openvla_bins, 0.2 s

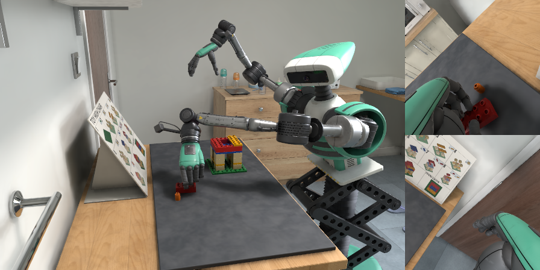R 8 -278 1442, 1 94 33, -98 6 -17, 96, tips 15 -12 123, 21 106 124, 4 106 125, -13 107 122, -28 104 102. L -50 163 1014, 1 95 32, -5 -32 95, 7, tips 18 -31 106, 18 -62 107, 7 -44 71, -10 -40 63, -21 -39 56. Base. Camera 513, -1 -95 -32

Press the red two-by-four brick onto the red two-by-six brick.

128 128 128 128 128 128 255 128 128 128 128 128 128 128 128 128 128 128 128 128 128 128 135 110 134 128 149 135 0 128 132 131 127 125 131 128 128 127 128 128 127 128 128 127 128 128 128
